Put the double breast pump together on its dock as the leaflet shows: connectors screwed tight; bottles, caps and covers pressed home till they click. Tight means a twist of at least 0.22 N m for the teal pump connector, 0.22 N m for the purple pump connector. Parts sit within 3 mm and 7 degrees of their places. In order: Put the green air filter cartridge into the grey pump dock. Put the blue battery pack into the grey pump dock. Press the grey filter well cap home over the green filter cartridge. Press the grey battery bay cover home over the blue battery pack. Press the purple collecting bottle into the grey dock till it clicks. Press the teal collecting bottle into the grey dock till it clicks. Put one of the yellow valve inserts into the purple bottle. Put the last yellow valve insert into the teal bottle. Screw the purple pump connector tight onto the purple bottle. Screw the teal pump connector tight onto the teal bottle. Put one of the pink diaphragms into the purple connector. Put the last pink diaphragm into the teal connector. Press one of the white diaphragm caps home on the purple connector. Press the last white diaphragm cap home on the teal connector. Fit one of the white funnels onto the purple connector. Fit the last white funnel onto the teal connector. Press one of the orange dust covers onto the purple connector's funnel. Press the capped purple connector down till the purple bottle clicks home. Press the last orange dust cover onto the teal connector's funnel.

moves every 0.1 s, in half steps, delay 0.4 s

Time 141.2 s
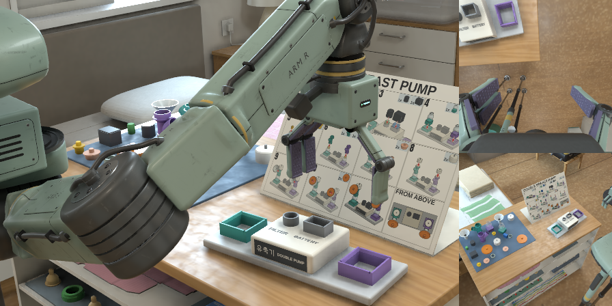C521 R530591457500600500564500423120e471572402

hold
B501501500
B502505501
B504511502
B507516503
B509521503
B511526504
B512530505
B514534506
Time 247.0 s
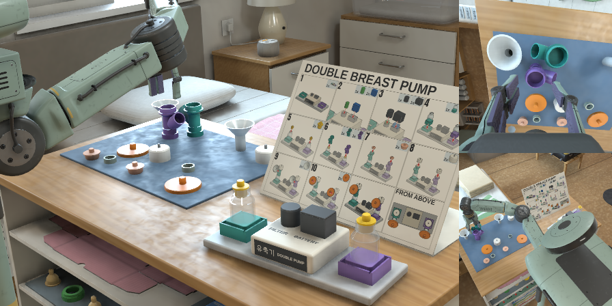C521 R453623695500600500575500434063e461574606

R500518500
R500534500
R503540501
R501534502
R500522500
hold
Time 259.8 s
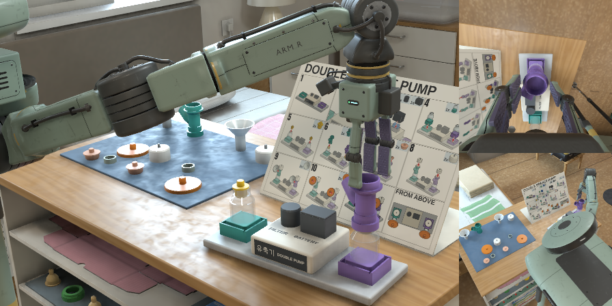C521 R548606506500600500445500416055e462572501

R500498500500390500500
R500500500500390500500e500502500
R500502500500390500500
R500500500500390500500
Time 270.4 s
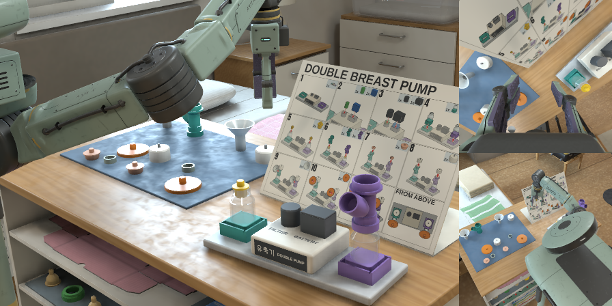C521 R512599593500600500509500400060e471570519

R461500594500424500500e516508579
R461500594500424500500e513508583
R460500597502424499500e508506586
R460500597502424499500e503506589
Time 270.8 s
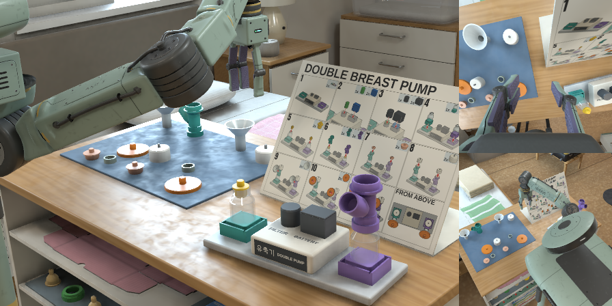C521 R504599613500600500560501420060e476569533

R460500597502424499500e497504591
R460500597502424499500e493504591
R462500592502426499503e488504590
R462500592502424499503e481504591
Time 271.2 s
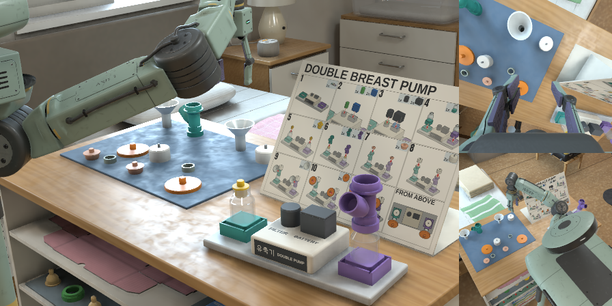C521 R496599633499600500593500464060e479571551

R463502593502426499500e474504590
R462508592502424499500e471502592
R464514588501426497500
R465526585502424499500
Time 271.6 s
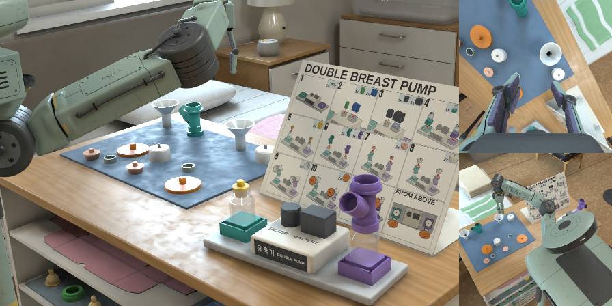C521 R487599654499600500598501520061e477572571

R468538582502424499500
R471552575502426499500e469522563
R472560568502426499500e472524555
R477560557502432499500
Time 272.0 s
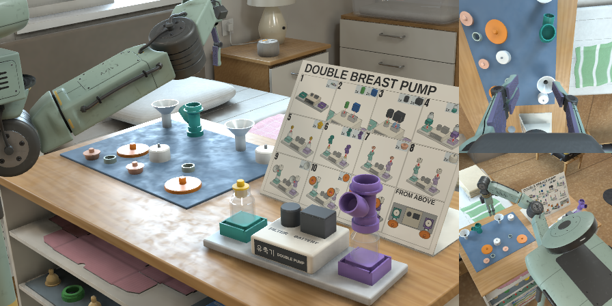C521 R479600673499600500572501569063e470573590

R483556545502442499500
R490552532502466499500
R493548522502486499500
R497528511
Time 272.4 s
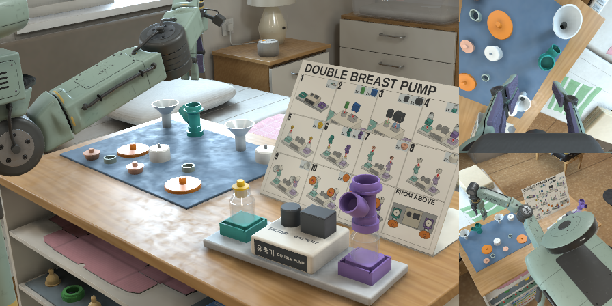C521 R472610689499600499525501597063e463578605

R499510503
hold
hold
hold
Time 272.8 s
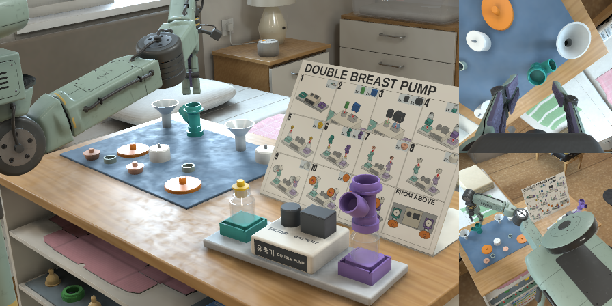C521 R469621697500600499497501600063e461584610

hold
hold
R500516500500490500500
R500534500500482500500
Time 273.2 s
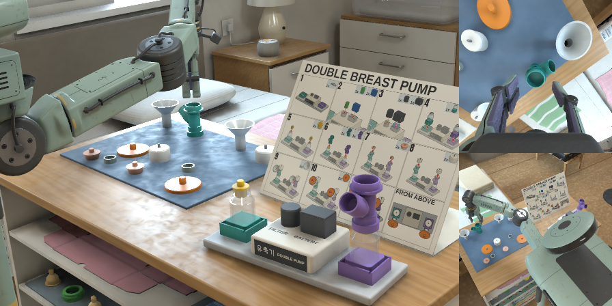C521 R469622697500600500497500600063e461585610

R501542502500488500500e509514491
R500538500e509514491
R500522500
hold
hold
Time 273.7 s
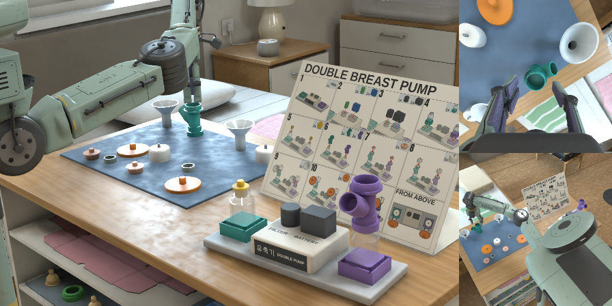C521 R469627697500600500489500599063e462587610

R500498500500498500468
hold
R500500500500500500500
hold
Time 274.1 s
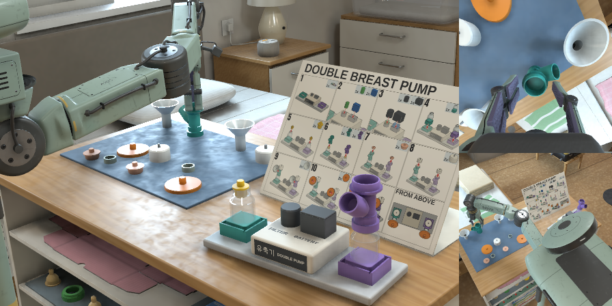C521 R469631697500600500489500599063e463589609

hold
hold
hold
hold
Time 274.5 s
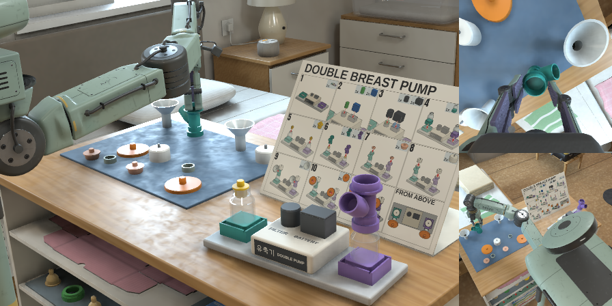C521 R469631697500600500489500599044e463589609

hold
hold
R504478487
R507456470500502500500
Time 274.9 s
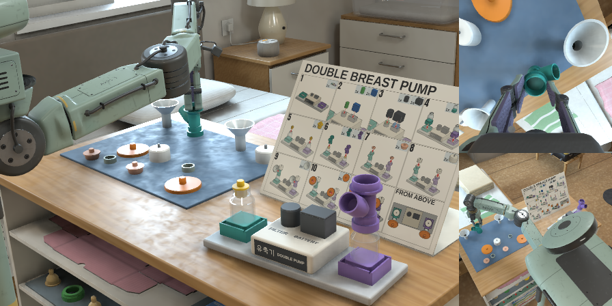C521 R469631697500600500489500599042e463589609

R512450440500512500500
R517460415500520500500e548468414
R520472400500524500500e551462397
R521476392498524501500e545474396
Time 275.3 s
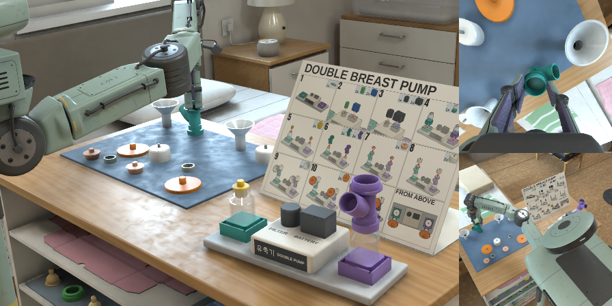C521 R470628696500600500489500599042e463588608

R520480395497522504500e536486400
R521480397497520504500e527474399
R521480397499520503500e517464397
R520478395498522501500e510470398
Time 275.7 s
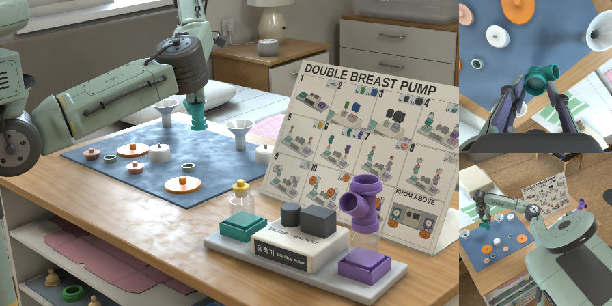C521 R473620677501600501503499600042e473582592

R521480392498524501500e508482397
R521480397499522503500e502488404
R522478394499522503500
R521478392498522501500
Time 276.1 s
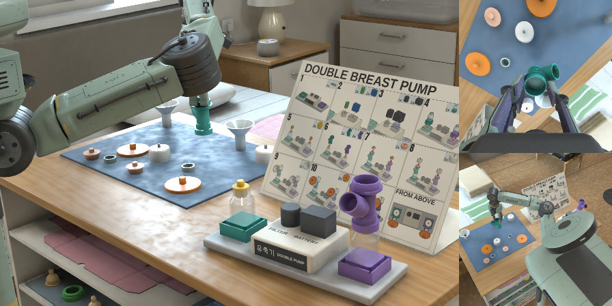C521 R477616655501600501518499598042e479576570

R522480394498522501500e486494404
R521480397498520501500e480494409
R522478394498522501500e475496407
R522480394499522503500e472500411
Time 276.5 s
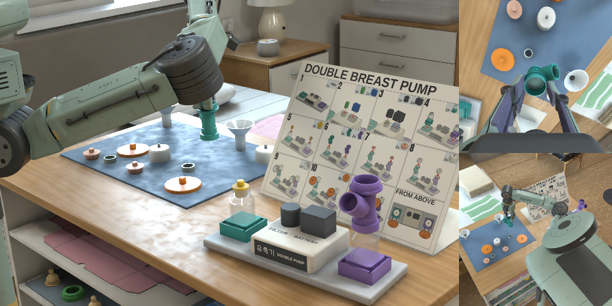C521 R482611633500600501534499594042e479574548

R522478394499522503500e467500414
R522478394498522501500e453482414
R521480392498522501500e442472413
R521478397498522501500e445480423
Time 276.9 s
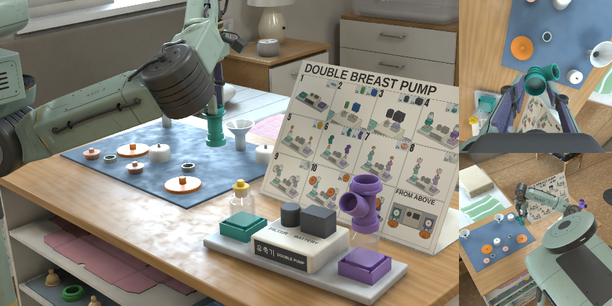C521 R486607611500600501549499587042e476573527

R521480397500522500500e448496430
R521480397500522500500e451504435
R522478394498522501500e447498440
R521480397498520501500e435476448
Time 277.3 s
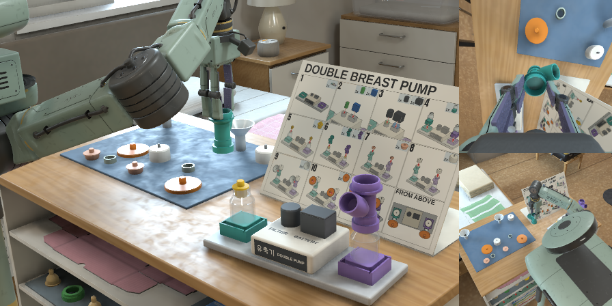C521 R491603588500600501562500579042e466570508

R521484397498524501500e432474452
R517492406500524500500e448492459
R514506427500516500500
R509520452
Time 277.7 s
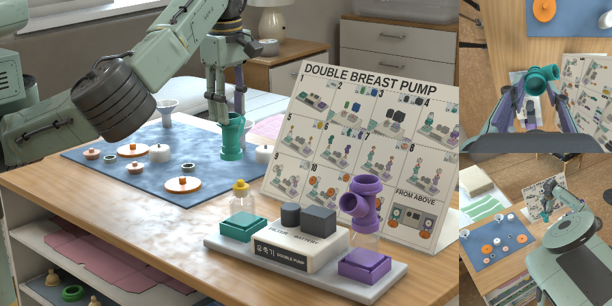C521 R495598566500600501574500568042e455570494

R505516479497500499500
hold
hold
hold
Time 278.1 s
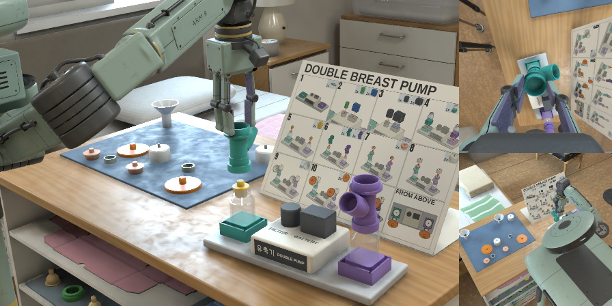C521 R499598548499600502582500557042e443568485

hold
hold
hold
R499512498500502500500
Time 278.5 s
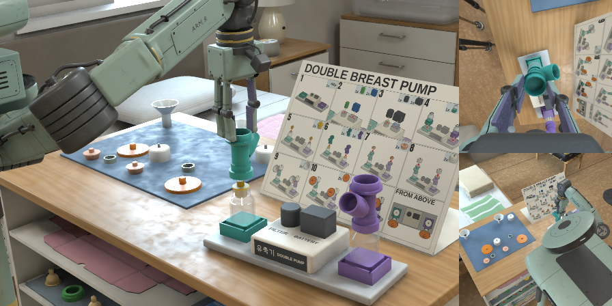C521 R499599547500600500582500557042e443570484

R499524498
R499526498
R499522498
R500520500e495506494
R500520500
R500512500
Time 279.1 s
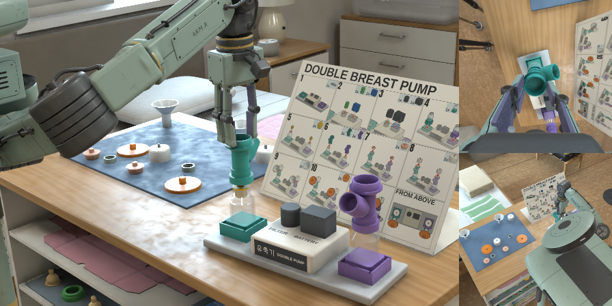C521 R499603547500600500583500556042e443571483

hold
hold
R500506500500524500500
R500506500500552500500e489482501
